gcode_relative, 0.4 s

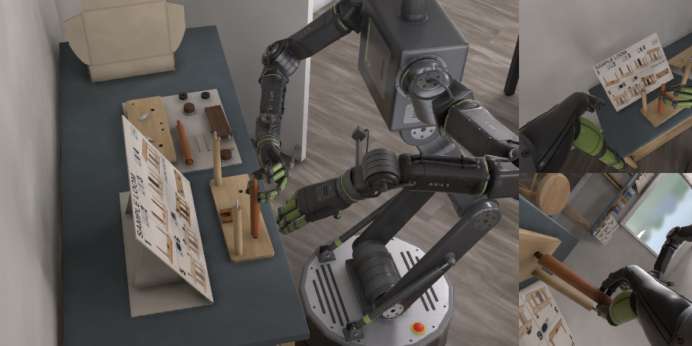R 445 199 164, 74 67 -1, -67 74 -2, 18, tips 15 31 124, 24 64 125, 6 64 125, -10 42 56, -22 42 51. L 376 424 299, 4 -27 -96, -99 8 -7, 96, tips 15 12 123, 21 -106 124, 4 -106 125, -13 -107 122, -28 -104 102. Base. Camera 684 1453 1410, -14 -72 -68, -98 20 0

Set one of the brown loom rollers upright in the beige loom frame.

T1 G91 G1 X1.0 Y-0.2 Z-5.0 A0.0 B0.0 C0.0 S3.5
